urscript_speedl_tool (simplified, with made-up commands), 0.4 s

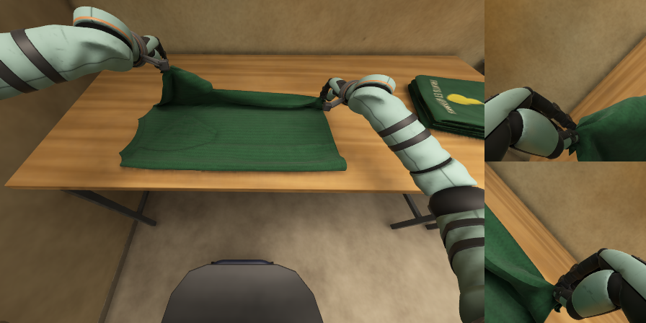R 289 367 490, 0 92 39, 0 -39 92, 0, tips 18 43 100, 19 50 106, 6 43 103. L -225 251 475, -1 92 39, 2 39 -92, 0, tips 15 -39 102, 18 -51 107, 3 -39 102. Base. Head 0 42. Camera 426, 0 85 53, 100 0 0

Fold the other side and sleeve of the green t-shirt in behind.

right: speedl(in_tool([0.001, -0.024, -0.004, -0.14, -0.02, 0.01]), a=5)
right: rq_move(255)
right: set_thumb([0.000, 0.000, 0.000])
right: set_index([0.000, 0.000, 0.000])
right: set_middle([0.000, 0.000, 0.000])
left: speedl(in_tool([-0.002, 0.111, -0.003, 0.13, -0.04, -0.12]), a=5)
left: rq_move(255)
left: set_thumb([0.000, 0.000, 0.000])
left: set_index([0.000, 0.000, 0.000])
left: set_middle([0.000, 0.000, 0.000])
set_base([0.000, 0.000, 0.000])
set_head([0.00, 0.00])
